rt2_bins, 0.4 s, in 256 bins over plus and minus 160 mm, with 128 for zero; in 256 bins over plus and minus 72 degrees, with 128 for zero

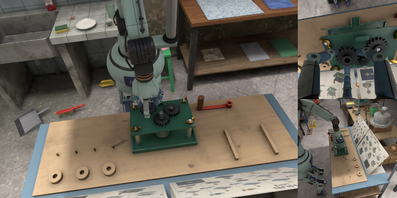R 420 30 170, 1 0 -100, 62 79 0, 51, tips 0 -33 146, 29 17 146, -29 16 146. Base. Camera 954 20 795, -68 2 -74, 11 99 -8

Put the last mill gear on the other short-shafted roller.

0 127 128 121 128 127 127 190 128 128 128 128 128 128 128 128 128 128 128 128
